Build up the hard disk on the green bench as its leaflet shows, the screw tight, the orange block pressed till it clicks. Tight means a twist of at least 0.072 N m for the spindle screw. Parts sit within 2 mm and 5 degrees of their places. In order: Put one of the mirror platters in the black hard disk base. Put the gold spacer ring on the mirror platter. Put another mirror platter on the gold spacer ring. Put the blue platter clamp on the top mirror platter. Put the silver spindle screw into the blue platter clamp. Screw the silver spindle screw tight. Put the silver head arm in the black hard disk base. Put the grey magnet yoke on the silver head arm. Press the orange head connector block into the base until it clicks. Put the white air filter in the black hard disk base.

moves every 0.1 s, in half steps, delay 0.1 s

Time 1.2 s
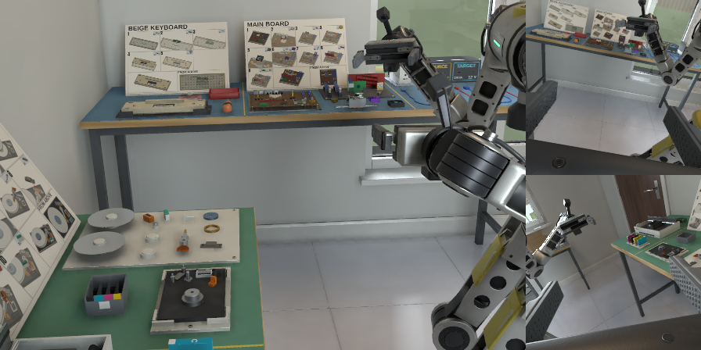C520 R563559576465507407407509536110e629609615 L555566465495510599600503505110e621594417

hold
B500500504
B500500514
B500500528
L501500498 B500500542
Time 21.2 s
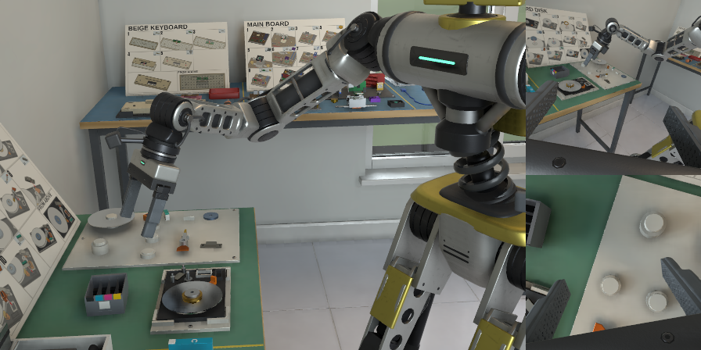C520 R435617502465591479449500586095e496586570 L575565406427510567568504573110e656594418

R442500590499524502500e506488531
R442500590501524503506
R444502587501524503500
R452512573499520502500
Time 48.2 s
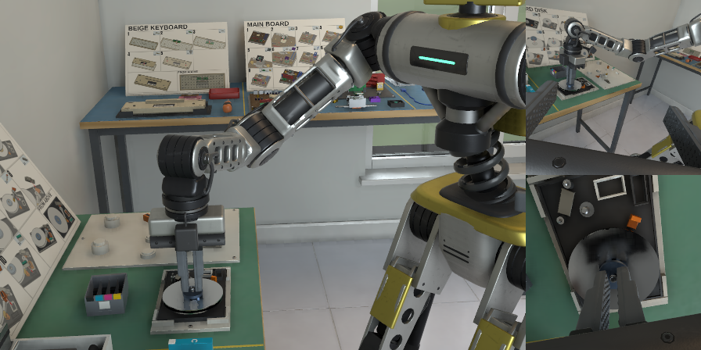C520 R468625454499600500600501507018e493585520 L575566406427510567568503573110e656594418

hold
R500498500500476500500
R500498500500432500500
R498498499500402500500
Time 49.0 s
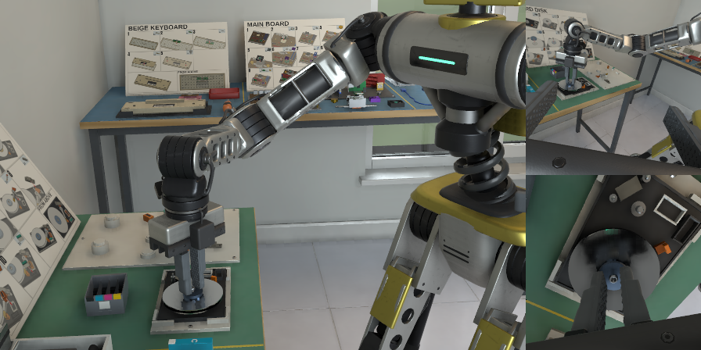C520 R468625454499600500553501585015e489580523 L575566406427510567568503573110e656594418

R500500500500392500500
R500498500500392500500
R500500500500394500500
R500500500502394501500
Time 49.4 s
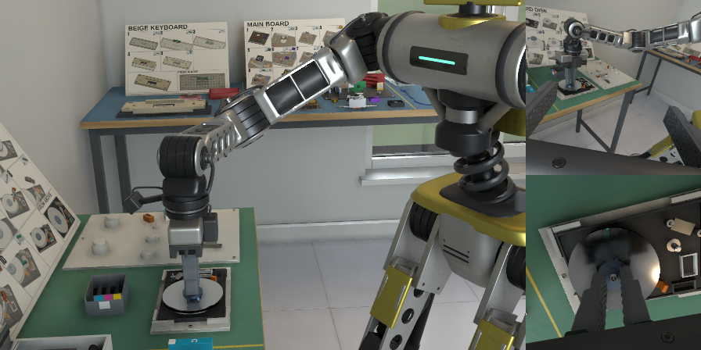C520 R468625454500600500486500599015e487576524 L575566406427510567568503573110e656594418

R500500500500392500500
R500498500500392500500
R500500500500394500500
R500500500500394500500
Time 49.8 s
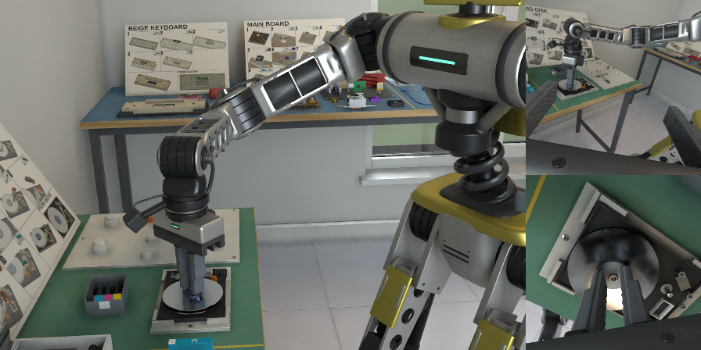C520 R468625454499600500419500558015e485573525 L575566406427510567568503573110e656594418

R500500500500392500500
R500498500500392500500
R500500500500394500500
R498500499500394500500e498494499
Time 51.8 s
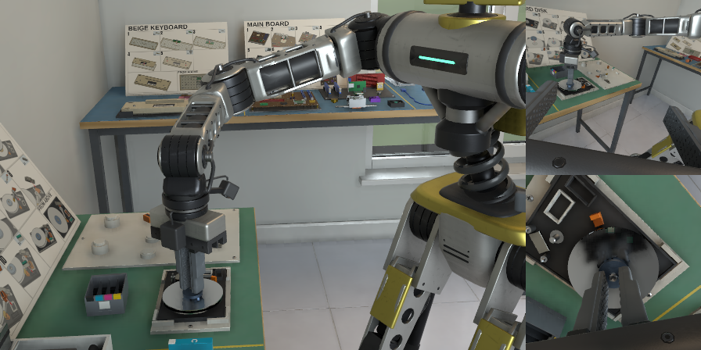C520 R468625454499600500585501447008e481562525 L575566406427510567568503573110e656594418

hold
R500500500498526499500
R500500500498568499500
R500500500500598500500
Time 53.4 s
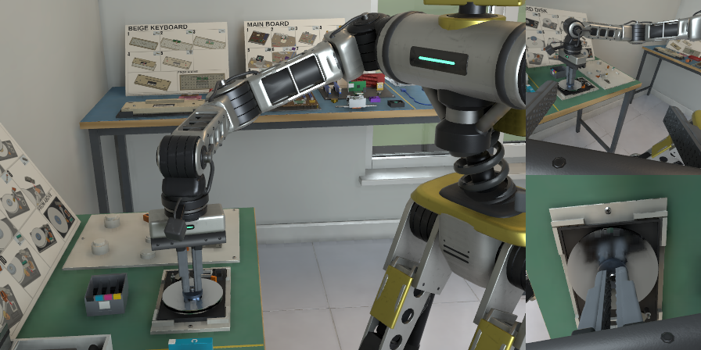C520 R468625454499600500400499502007e484571525 L575566406427510567568503573110e656594418

R501500498500610500500
R500500500500610500500
R502500501500608500500
R502500501500608500500
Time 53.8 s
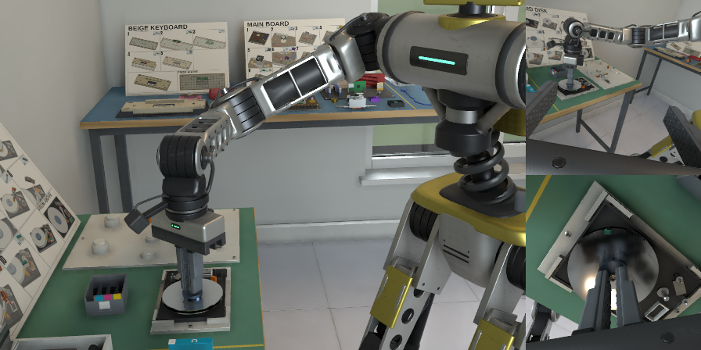C520 R468625454499600500426500567007e485573524 L575566406427510567568503573110e655594418

R500500500500610500500
R500500500498610499500
R500500500498610499500
R500500500500610500500e514524493
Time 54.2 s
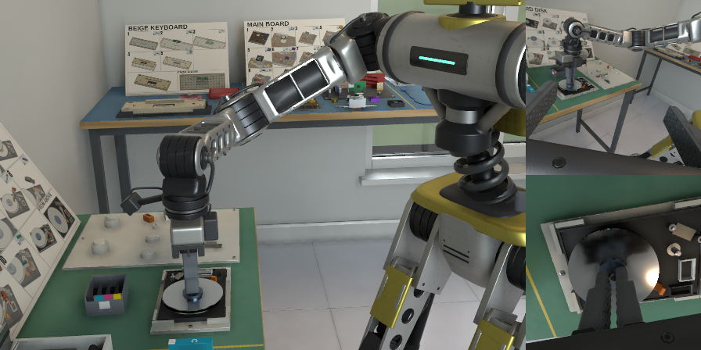C520 R468625454500600500499500600007e487576524 L575566406427510567568503573110e656594418

R500500500500610500500
R500500500500608500500
R500500500500608500500
R500500500500610500500
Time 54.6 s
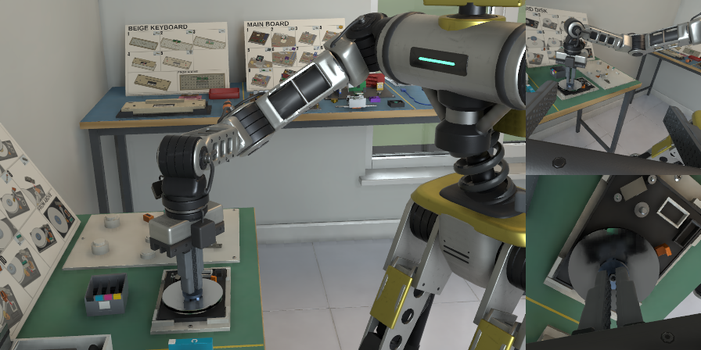C520 R468625454499600500572501569007e489581523 L575566406427510567568503573110e656594418

R500500500498610499500
R502500501498584499500
R502500501500540500500
hold
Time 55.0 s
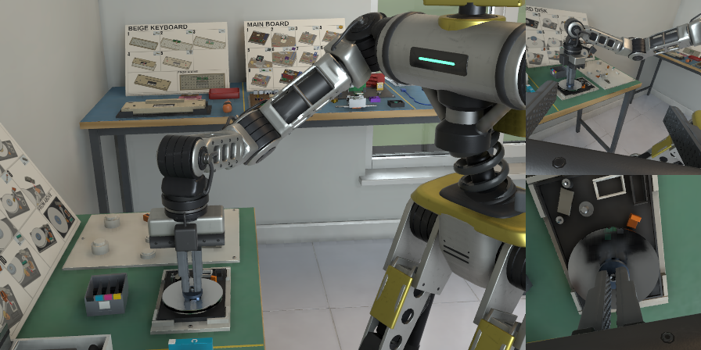C520 R468625454500600499600500501007e492584521 L575566406427510567568503573110e655594418

hold
R500500500500500500500
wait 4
R500500500500500500510
R500500500500500500508
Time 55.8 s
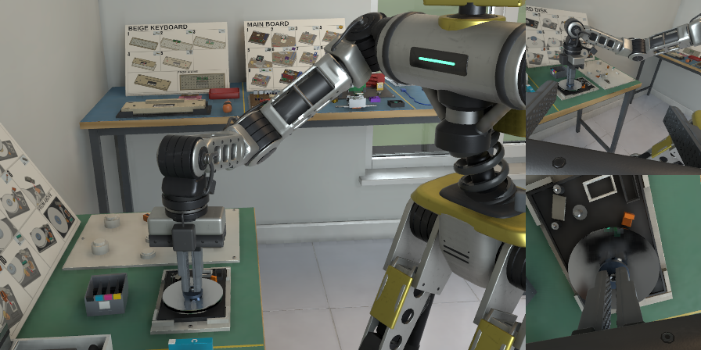C520 R468625454499600500600501496018e492584521 L575566406427510567568503573110e655594418

hold
hold
R500500500500480500500
R500500500500436500500
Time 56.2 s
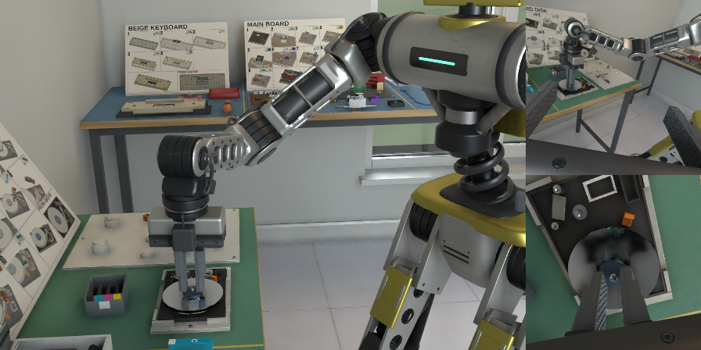C520 R468625454499600500600501502015e492584521 L575566406427510567568503573110e656594418

R500500500500402500500
R500500500500392500500
R500500500502392501500
R500500500502392501500
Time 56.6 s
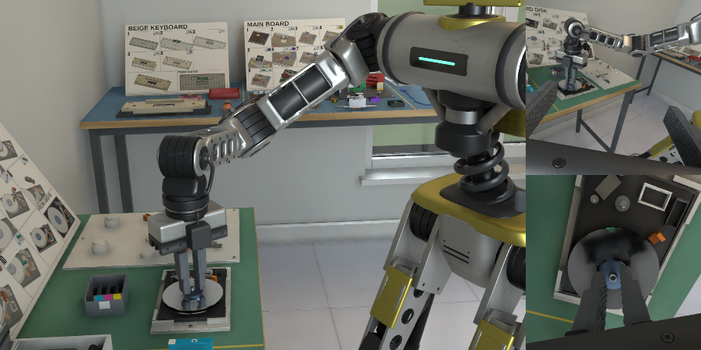C520 R468625454499600500571501571015e489580523 L575566406427510567568503573110e655594418

R500500500500390500500e491486505
R500500500500390500500
R500500500500390500500
R498500499500390500500
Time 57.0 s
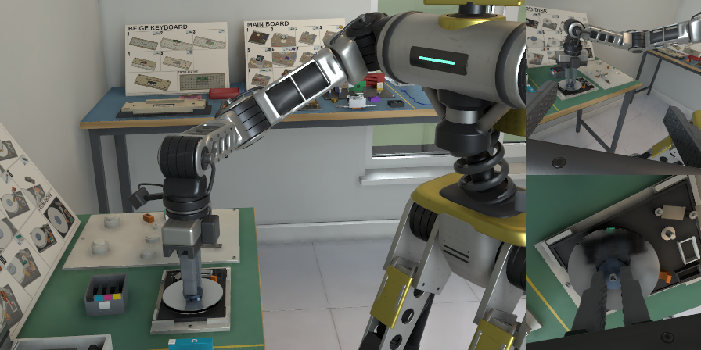C520 R469625454499600500506500600015e487577524 L575565406427510567568504573110e655594418

R500500500500392500500
R500500500500392500500
R500498500500390500500
R500500500500390500500
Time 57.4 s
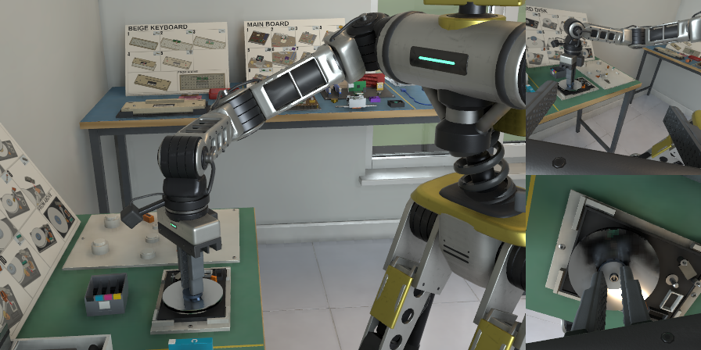C520 R468625454499600499424500565015e485573525 L575566406427510567568503573110e656594418

R500500500502390501500
R500500500502390501500
R500498500500390500500e497492503
R500500500501390498500
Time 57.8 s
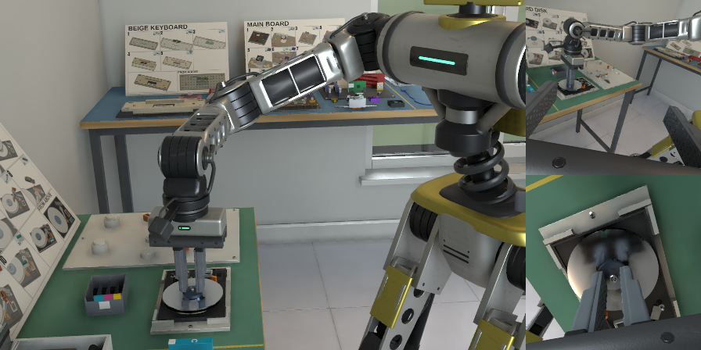C520 R468625454499600500400499498015e483570525 L575566406427510567568503573110e656594418

R500500500500392500500
R500500500500392500500
R500500500500390500500
R498500499500390500500
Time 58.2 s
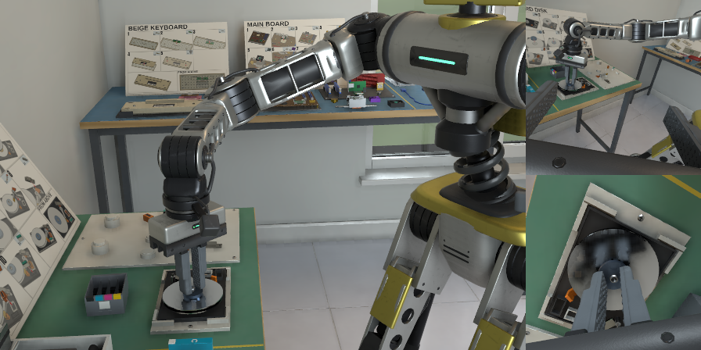C520 R468625454499600499441499419015e482567525 L575566406427510567568503573110e656594418

R500500500502390501500
R500500500502390501500
R500500500500392500500
R500500500500392500500
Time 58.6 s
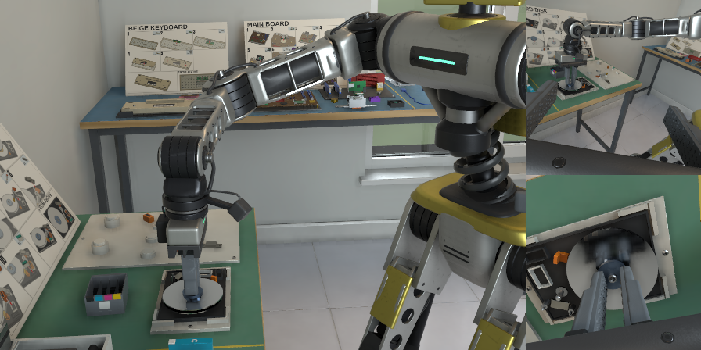C520 R468625454499600500510500400015e482565525 L575566406427510567568503573110e656594418

R500500500500390500500
R500500500502390501500
R500500500502412501500
R500500500500454500500
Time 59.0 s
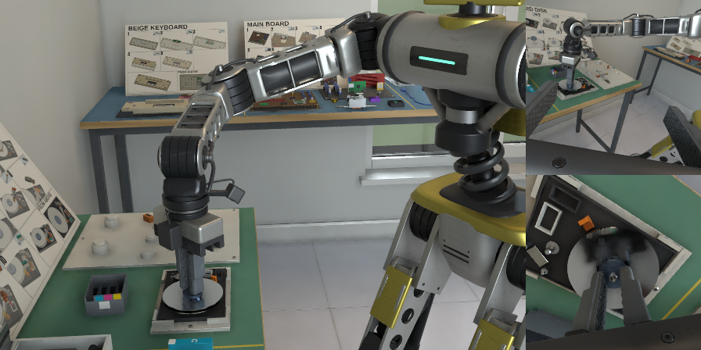C520 R468625454499600500578501438015e481562525 L575566406427510567568503573110e656594418

hold
hold
R500500500500500500485
hold
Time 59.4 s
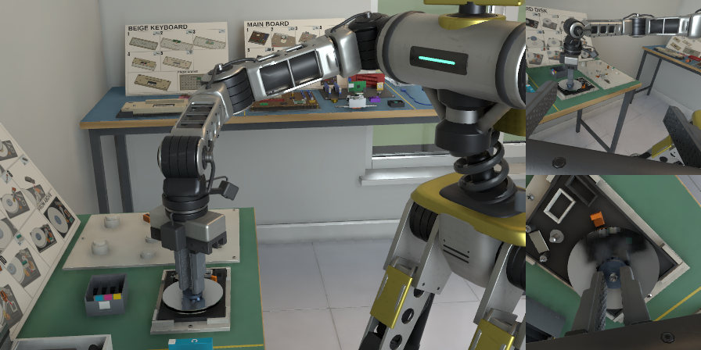C520 R468625454499600499585500448014e481562525 L575566406427510567568503573110e656594418

R500500500
hold
R500500500500522500500
R500500500500564500500
R500500500500596500500e504514500
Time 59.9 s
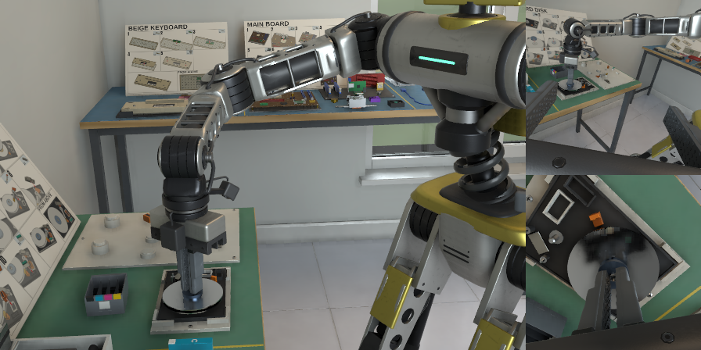C520 R468625454499600500578500437007e481562525 L575566406427510567568503573110e656594418

R502500501500608500500
R503500499498610499500
R501500498498608499500
R501500498498608499500
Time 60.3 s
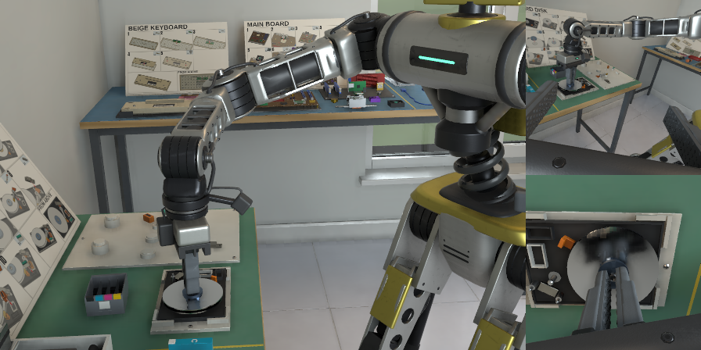C520 R468625454499600500509500400007e482565525 L575566406427510567568503573110e655594418

R501500498498610499500
R503500499498610499500
R502500501498610499500
R502500501498608499500
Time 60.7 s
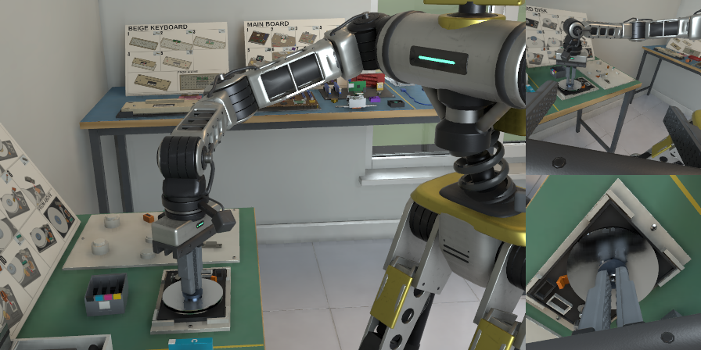C520 R468625454499600500441500419007e482567525 L575566406427510567568503573110e656594418

R500500500498608499500
R501500498500610500500
R500500500500610500500e507520499
R500500500500610500500
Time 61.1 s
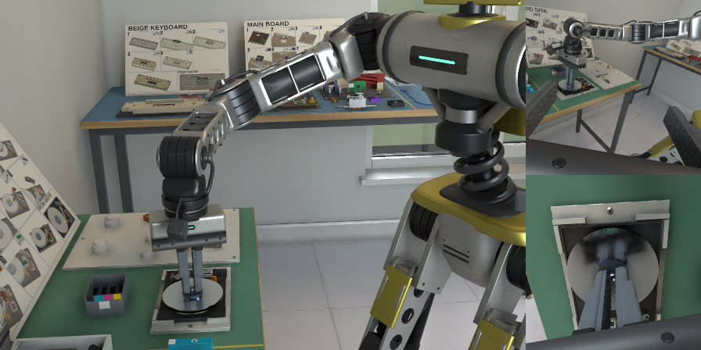C520 R468625454500600500401500488007e483569525 L575566406427510567568503573110e656594418

R500500500500610500500
R500500500499608502500
R500500500499608502500
R500500500500610500500
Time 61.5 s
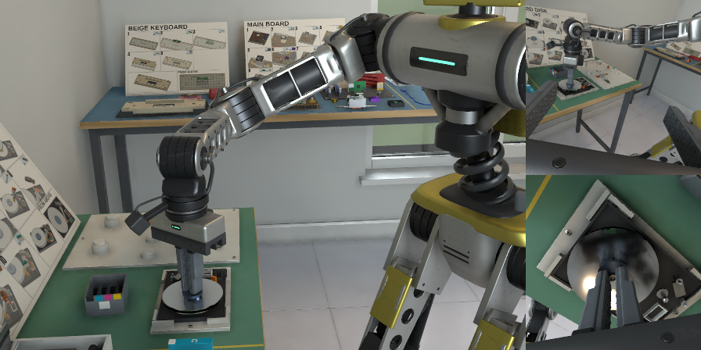C520 R468625454499600500424500565007e485573524 L575565406427510567568503573110e656594418

R500500500498610499500
R500500500498610499500
R500500500500610500500
R500500500500610500500e514522493
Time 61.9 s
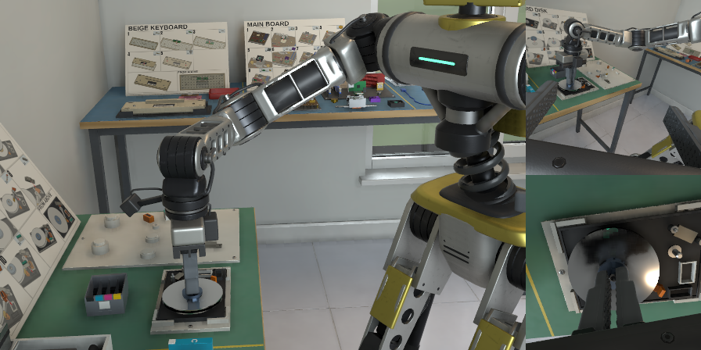C520 R468625454500600500506500600007e487577524 L575566406427510567568503573110e655594418

R500500500500608500500
R500500500500608500500
R500500500500610500500
R500500500498610499500
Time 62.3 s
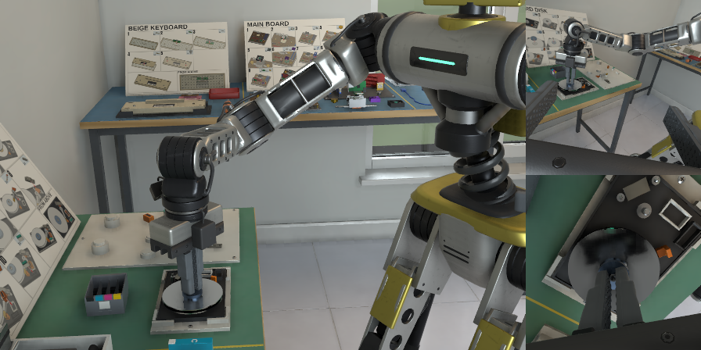C520 R468625454499600500570500571007e489580523 L575566406427510567568503573110e655594418

R502500501498608499500
R502500501500588500500
R500500500500546500500
hold
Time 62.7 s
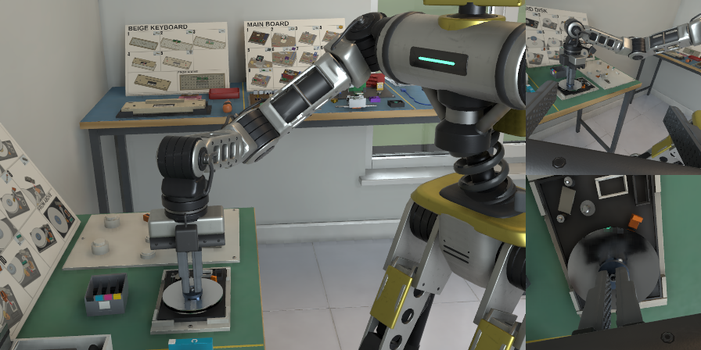C520 R468625454500600500600500499007e492584521 L575566406427510567568503573110e655594418

hold
hold
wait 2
R500500500500500500510
R500500500500500500508
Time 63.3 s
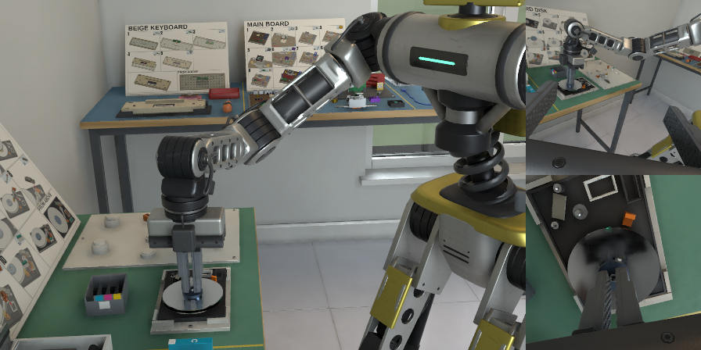C520 R468625454500600500600500497007e492584521 L575566406427510567568503573110e656594418

hold
hold
R500500500500492500500
R500500500500454500500
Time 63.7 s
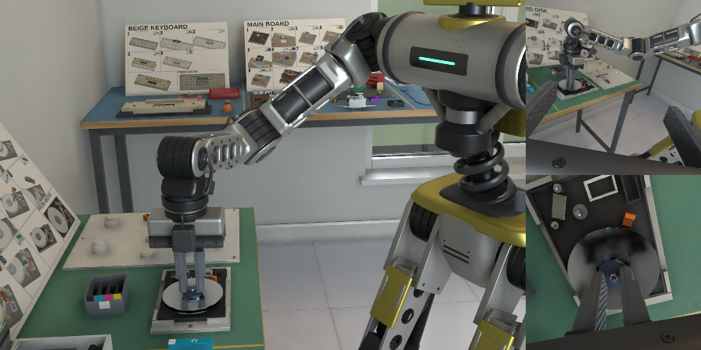C520 R468625454500600500600500499015e492584521 L575566406427510567568503573110e656594418

R500500500502414501500
R500500500501396503500
R500500500500392500500
R500500500500390500500e491486505
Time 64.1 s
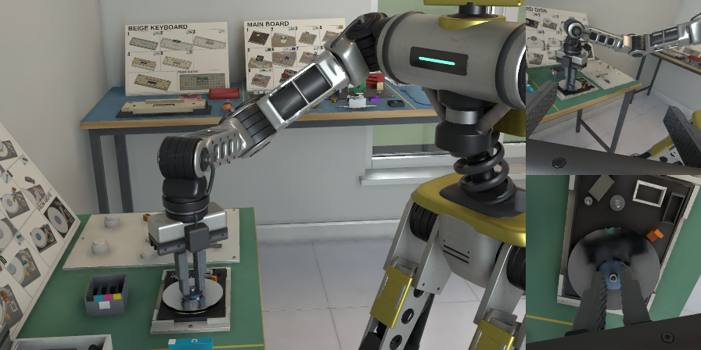C520 R468625454499600500582501557015e490581522 L575566406427510567568503573110e655594418

R500500500500390500500
R502500501500390500500
R500498500500390500500
R500500500500390500500
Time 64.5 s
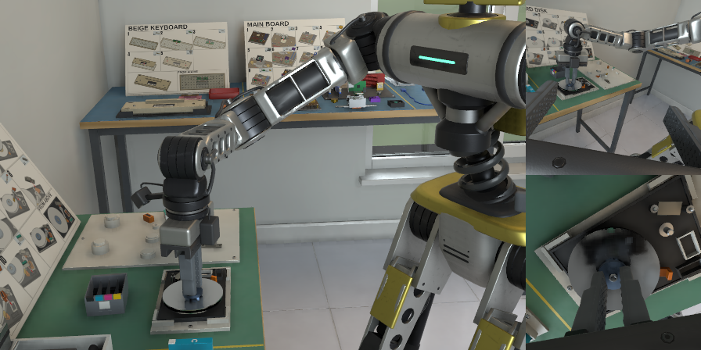C520 R469625454499600500503500600015e487576524 L575566406427510567568503573110e656594418

R498500499502392501500
R500500500500392500500
R500498500500390500500
R500500500500390500500
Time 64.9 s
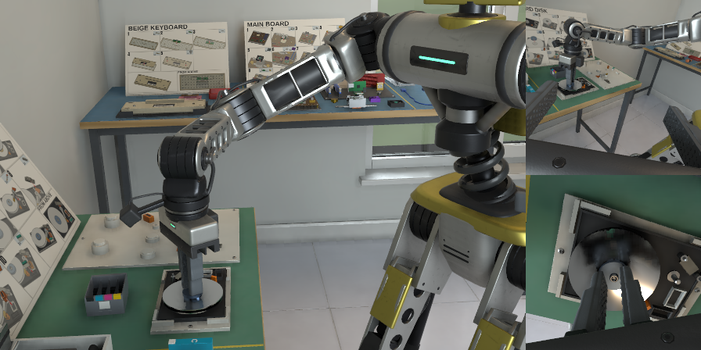C520 R468625454499600500429500570015e485573525 L575566406427510567568503573110e656594418

R500500500500392500500
R500500500502392501500
R500498500502390501500e496492498
R500500500501390498500
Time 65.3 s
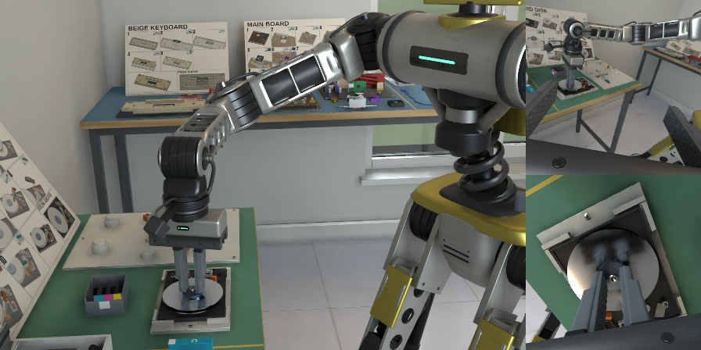C520 R468625454499600500400499496015e483570525 L575566406427510567568503573110e656594418

R500500500501390498500
R498500499500390500500
R500500500500390500500
R500500500500392500500
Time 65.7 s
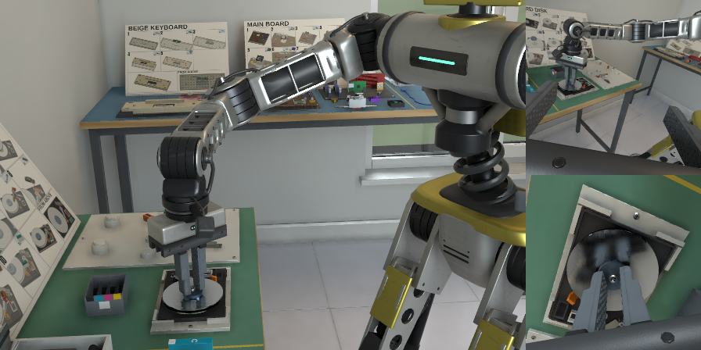C520 R468625454500600500428500431015e483568525 L575565406427510567568503573110e656594418

R500500500500392500500
R500500500500390500500
R500498500500390500500
R500500500502390501500
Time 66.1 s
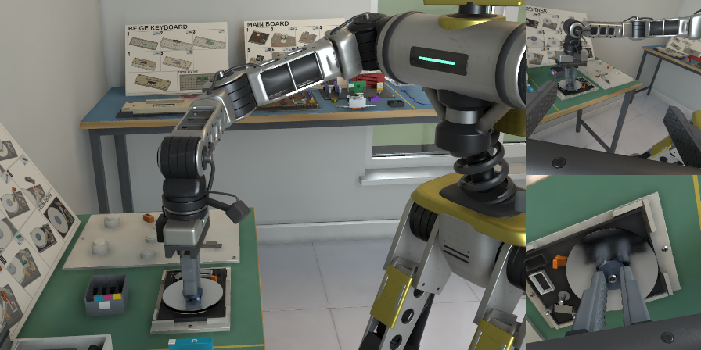C520 R468625454499600500512500401015e481564525 L575566406427510567568503573110e655594418

R500500500502390501500
R500500500500390500500
R500500500500398500500
R500500500500438500500
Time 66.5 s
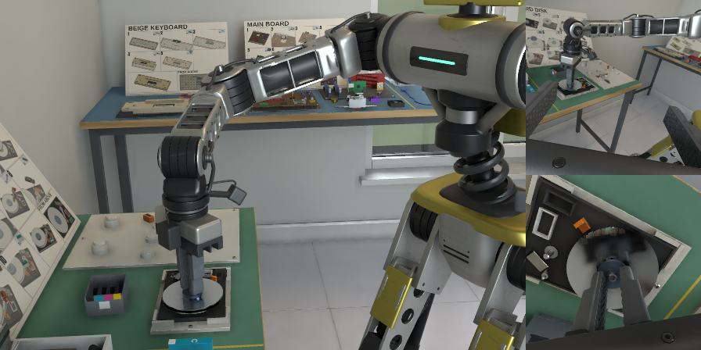C520 R468625454499600500574500433015e481563525 L575566406427510567568503573110e655594418

R500500500500478500500
hold
R500500500500500500485
hold
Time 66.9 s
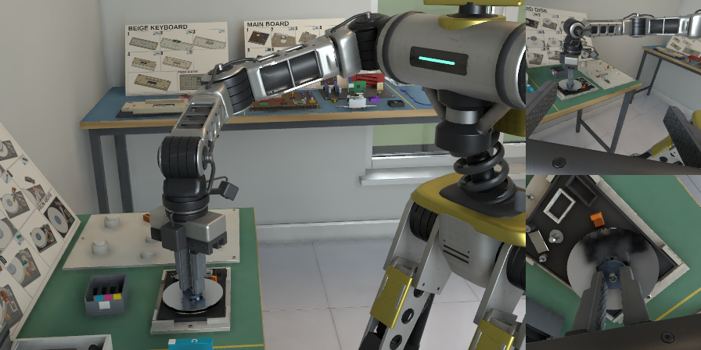C520 R468625454499600500585500448008e481562525 L575566406427510567568503573110e655594418

hold
hold
R500500500500508500500
R500500500500546500500
R500500500500586500500
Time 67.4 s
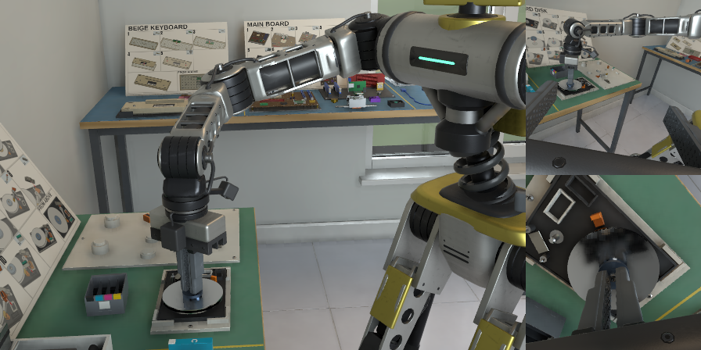C520 R468625454499600500584500446007e481562525 L575566406427510567568503573110e655594418

R501500498500606500500
R501500498500610500500e506518501
R500500500498608499500
R500500500498608499500
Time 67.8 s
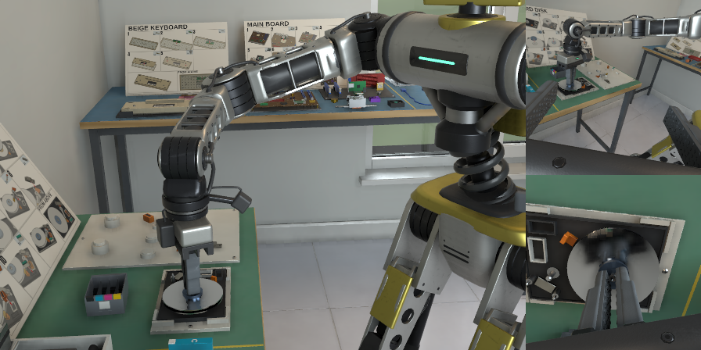C520 R468625454499600500527501404007e482564525 L575566406427510567568503573110e656594418

R500500500498610499500
R500500500498610499500
R500500500500610500500
R500500500500610500500
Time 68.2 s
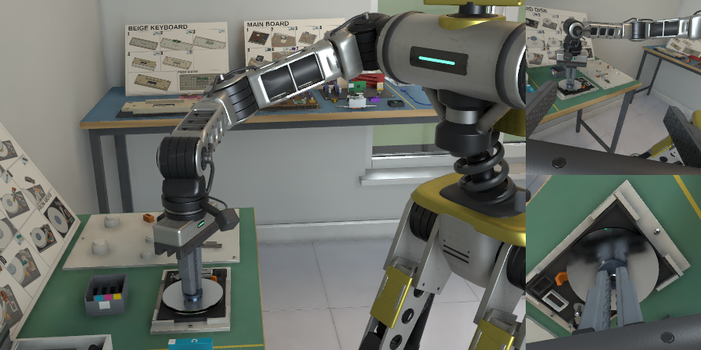C520 R468625454500600500440500420007e483567525 L575566406427510567568503573110e656594418

R500500500499608502500
R500500500499608502500
R500500500498610499500
R500500500498610499500
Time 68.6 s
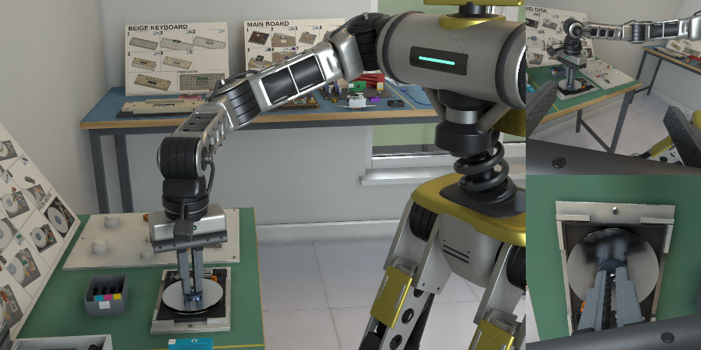C520 R468625454500600500401500490007e483570525 L575566406427510567568503573110e656594418

R500500500500610500500
R500500500500610500500
R500500500500608500500e510520498
R500500500500608500500
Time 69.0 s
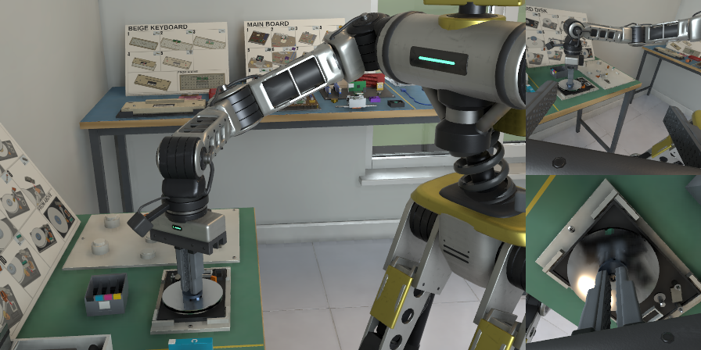C520 R468625454500600500419500558007e484572525 L575566406427510567568503573110e656594418

R502500501500610500500
R502500501500610500500
R500500500500608500500
R500500500500608500500
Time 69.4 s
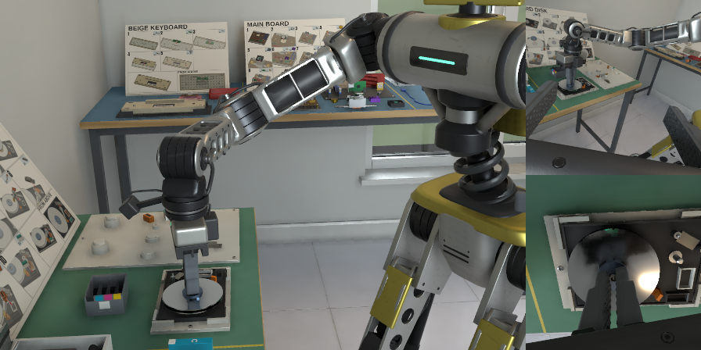C520 R468625454500600500497500600007e487576524 L575566406427510567568503573110e656594418

R500500500500610500500
R500500500500610500500
R500500500500610500500
R500500500500610500500e517524492
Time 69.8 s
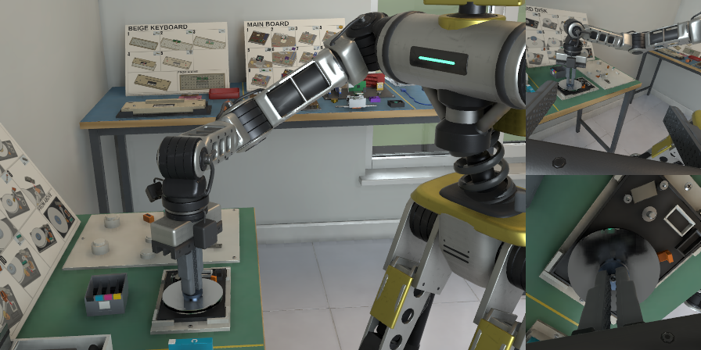C520 R468625454499600500564500577007e488579523 L575566406427510567568503573110e656594418

R500500500498608499500
R500500500498602499500
R500500500500564500500
hold
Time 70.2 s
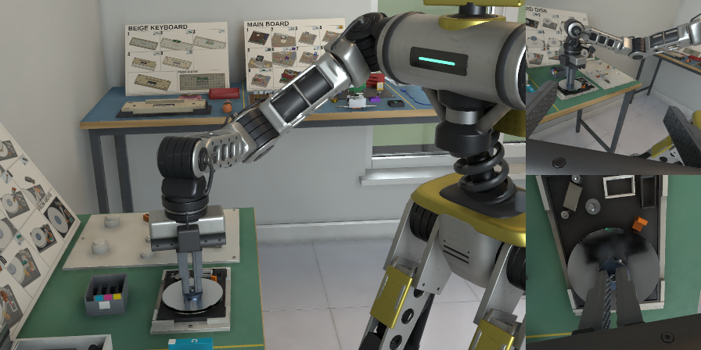C520 R468625454500600499600500508007e492584522 L575566406427510567568503573110e656594418

R500500500500504500500
hold
hold
R500500500500498500510
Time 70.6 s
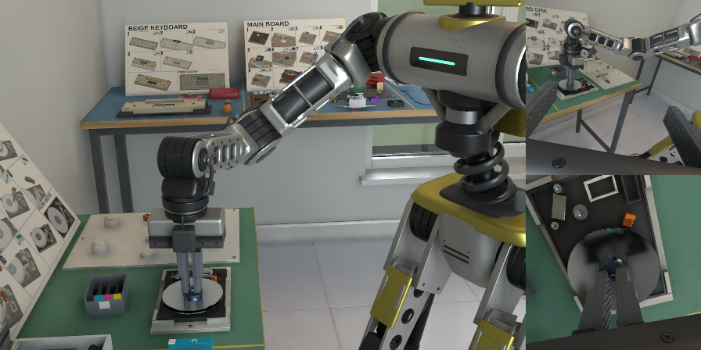C520 R468625454500600500600500497007e492584521 L575566406427510567568503573110e655594418

R500500500500498500508
R500500500500500500500
hold
R500500500500494500500
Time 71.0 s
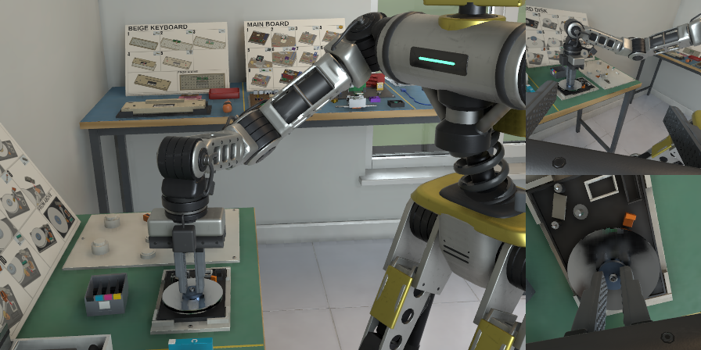C520 R468625454500600500600500498015e492584521 L575566406427510567568503573110e655594418

R500500500500456500500
R500500500500416500500
R500500500500398500500
R500500500500396500500
